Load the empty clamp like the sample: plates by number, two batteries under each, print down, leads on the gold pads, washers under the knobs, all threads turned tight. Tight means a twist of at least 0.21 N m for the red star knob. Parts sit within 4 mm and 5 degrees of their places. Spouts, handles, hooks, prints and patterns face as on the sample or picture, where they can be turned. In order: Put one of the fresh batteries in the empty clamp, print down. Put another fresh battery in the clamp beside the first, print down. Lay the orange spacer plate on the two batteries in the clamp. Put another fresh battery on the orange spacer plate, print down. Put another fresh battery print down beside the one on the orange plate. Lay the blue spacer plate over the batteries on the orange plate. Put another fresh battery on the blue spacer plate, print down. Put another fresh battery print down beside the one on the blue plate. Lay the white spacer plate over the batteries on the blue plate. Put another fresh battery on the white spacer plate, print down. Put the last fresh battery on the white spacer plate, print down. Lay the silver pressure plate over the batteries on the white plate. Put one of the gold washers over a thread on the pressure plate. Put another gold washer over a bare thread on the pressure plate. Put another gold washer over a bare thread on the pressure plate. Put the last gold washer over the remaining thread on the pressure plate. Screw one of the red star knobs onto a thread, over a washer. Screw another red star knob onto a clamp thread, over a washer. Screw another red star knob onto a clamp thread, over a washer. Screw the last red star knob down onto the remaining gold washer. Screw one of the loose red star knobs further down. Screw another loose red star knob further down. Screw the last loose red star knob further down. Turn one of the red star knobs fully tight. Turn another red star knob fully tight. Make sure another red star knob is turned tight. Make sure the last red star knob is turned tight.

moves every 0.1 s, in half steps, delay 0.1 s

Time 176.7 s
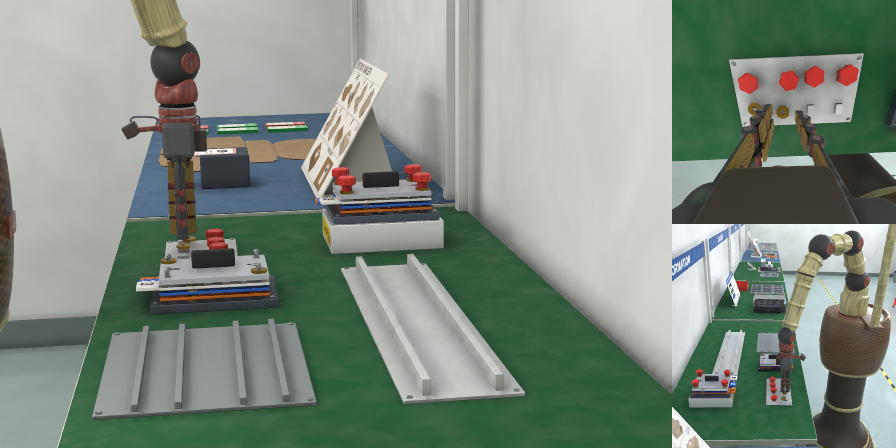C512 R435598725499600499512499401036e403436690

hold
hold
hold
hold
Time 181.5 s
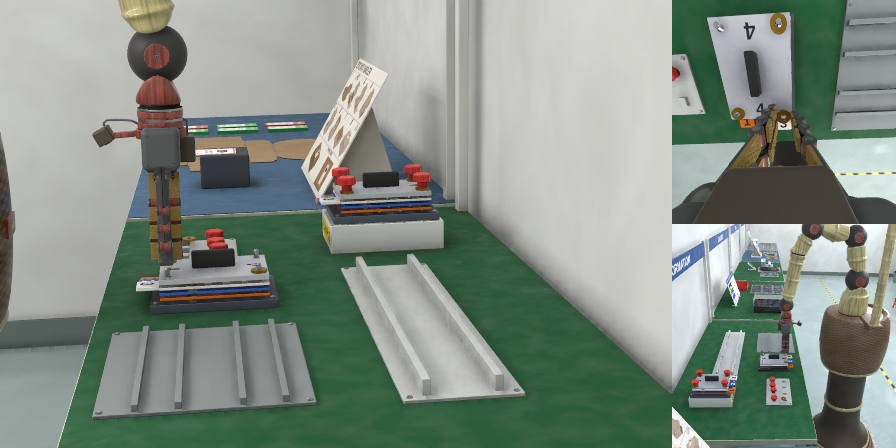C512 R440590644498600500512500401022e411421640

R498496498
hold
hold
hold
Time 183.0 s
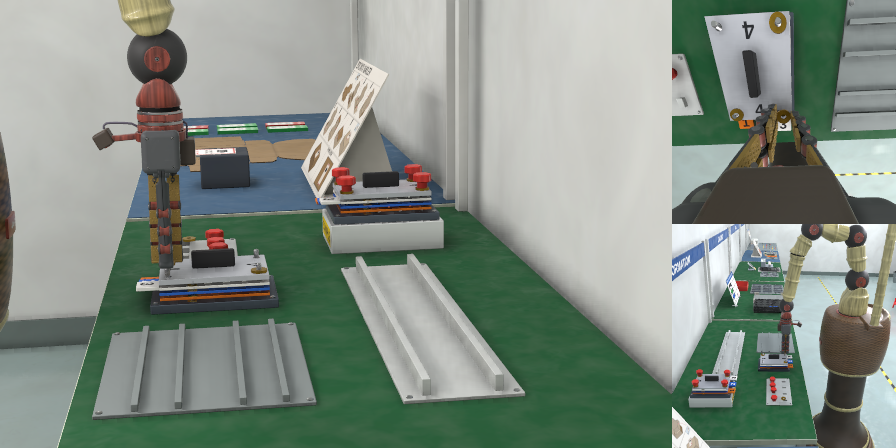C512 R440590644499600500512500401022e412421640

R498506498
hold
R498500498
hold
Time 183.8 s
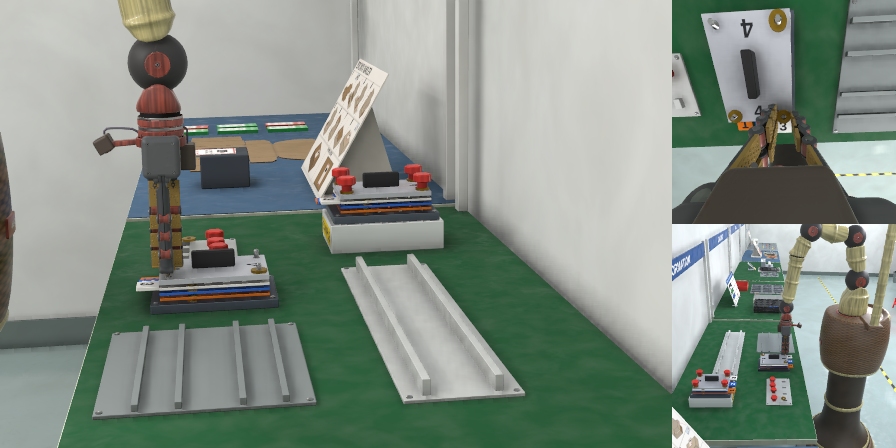C512 R440593645499600500512500401022e413423640

R500506498
hold
R498498498
R498498498500500498500
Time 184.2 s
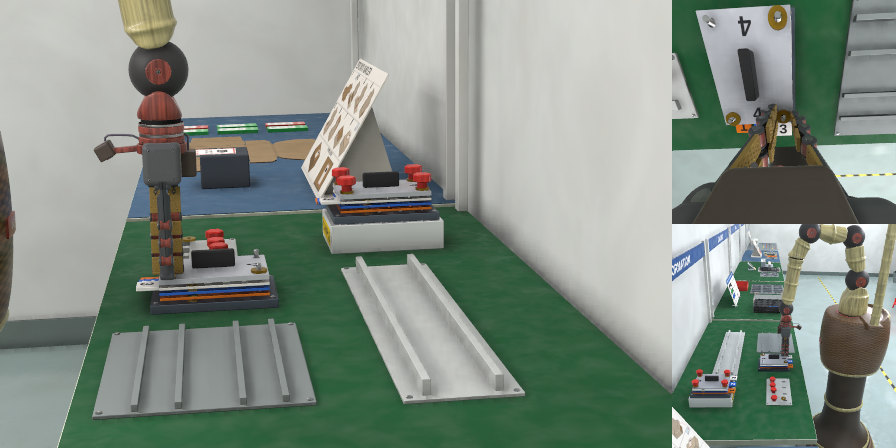C512 R440595645498600500512500401022e414425640

hold
hold
hold
R498496498500500500515
hold
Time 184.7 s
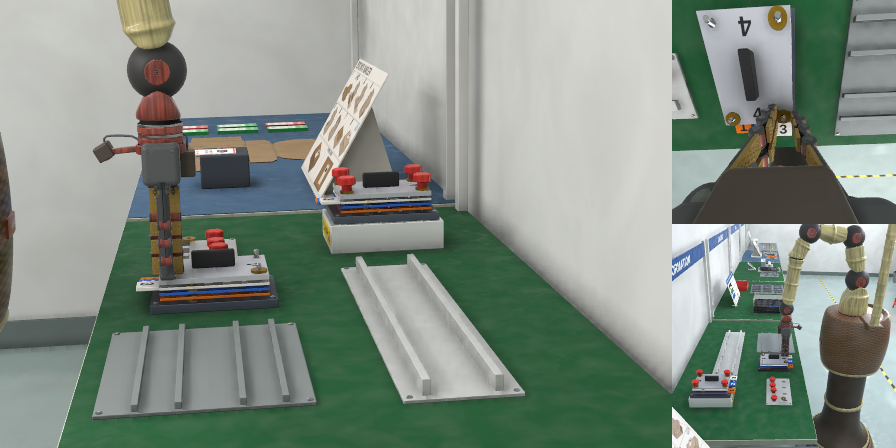C512 R440595645499600500512500401022e414425640

hold
hold
hold
hold
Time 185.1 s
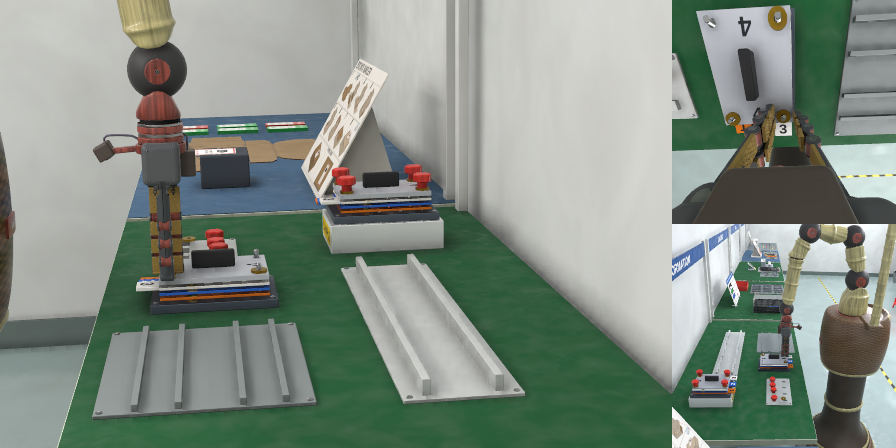C512 R440595645499600500512500401033e414425640

R498498498
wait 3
R498490498
R498478498
R498460498
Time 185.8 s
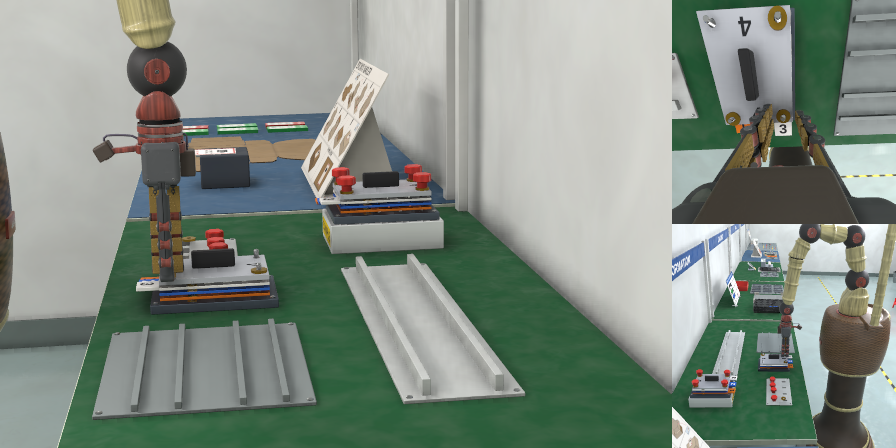C512 R440594645499600500512500401037e414424640

R498452502
R499460514
R498478530
R496492556
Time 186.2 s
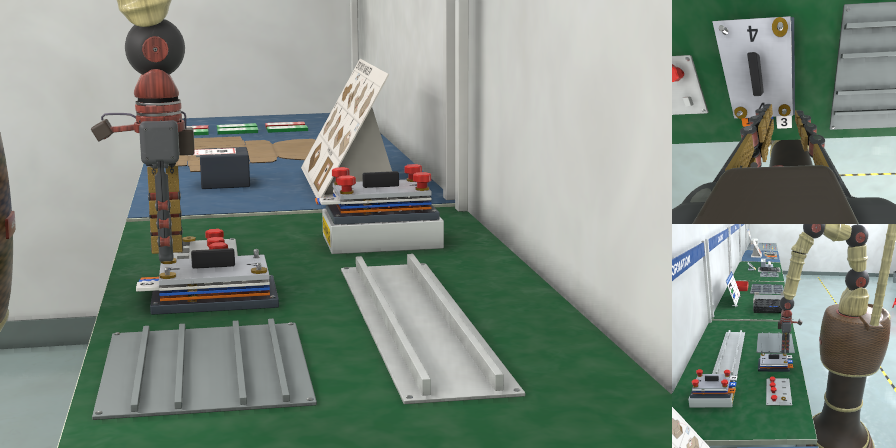C512 R440586646500600500512500401037e409418640

R496498582
R495498600
R493496606
R494496608
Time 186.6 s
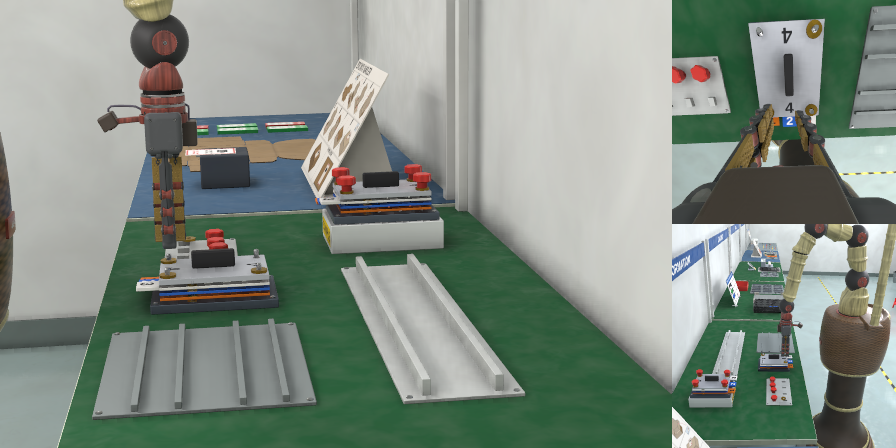C512 R439586661499600499512499401037e407418651

R494498608
R495498606
R494496608
R494496610
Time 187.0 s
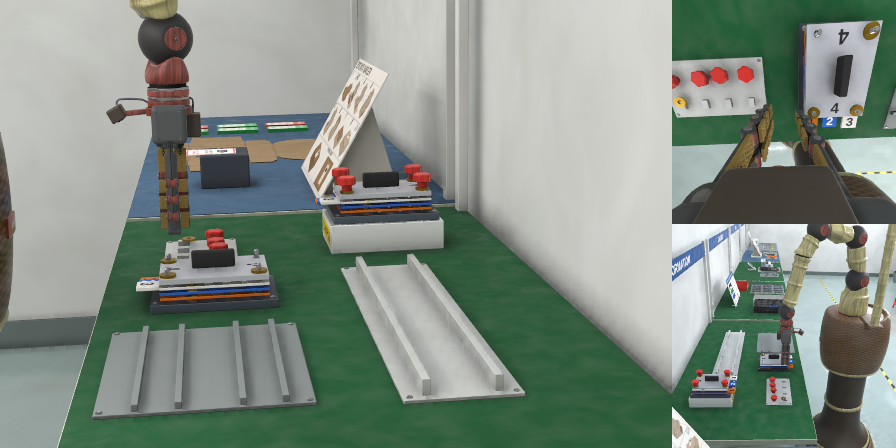C512 R438586683500600498512498401037e405420664

R492498608
R494498608
R494500608
R494512608
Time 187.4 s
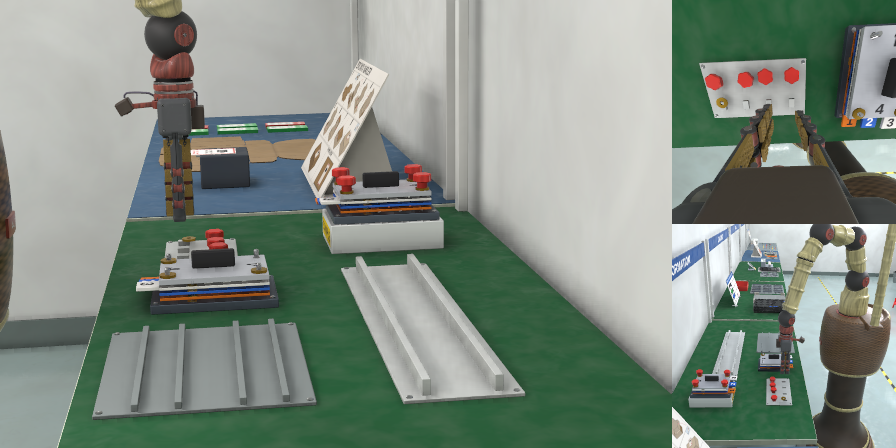C512 R437586706500600498512499401037e402423677

R495528606
R495546598
R496554584
R496544558
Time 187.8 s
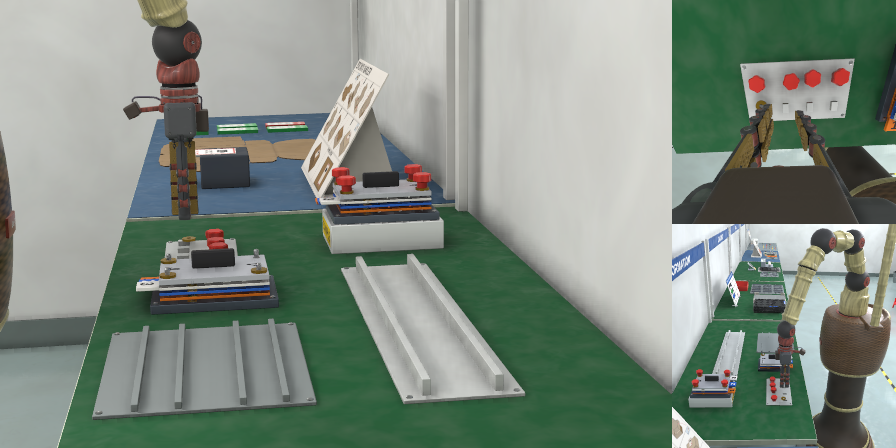C512 R436592728499600498512498401037e401432690

R498526534504500500500
R497508512
hold
hold
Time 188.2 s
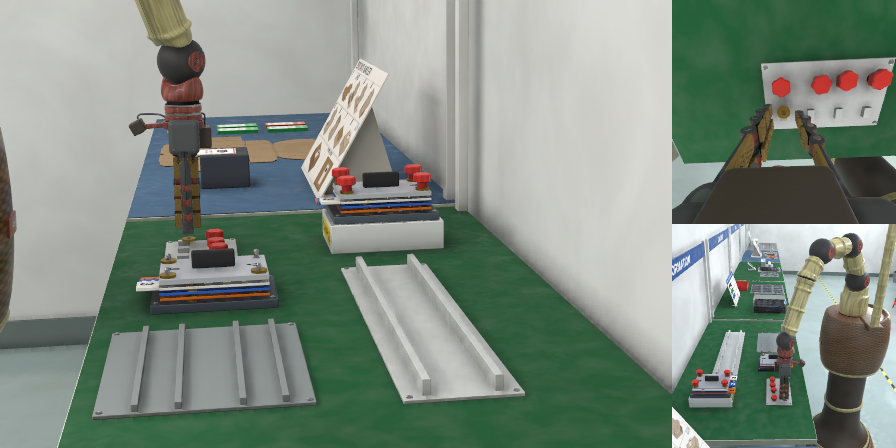C512 R436599737499600499512499401037e402439696

hold
hold
hold
hold
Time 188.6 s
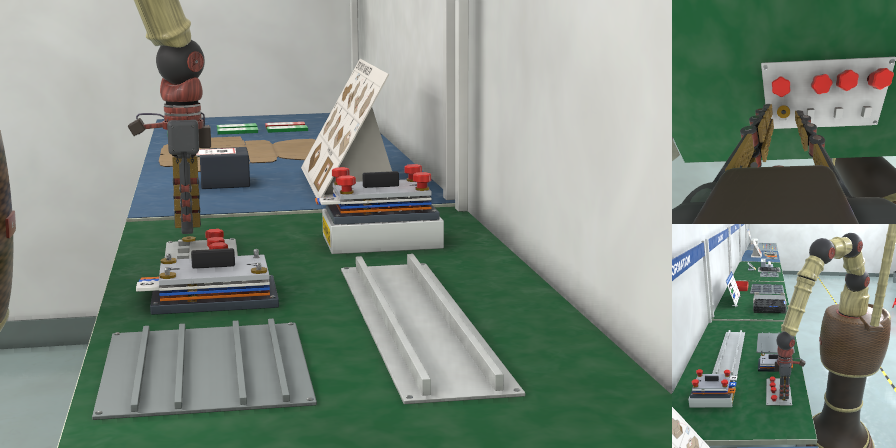C512 R436599737499600500512500401037e402439696

hold
R502510498500492500500
R504522498500486500500
R504528498500486500500
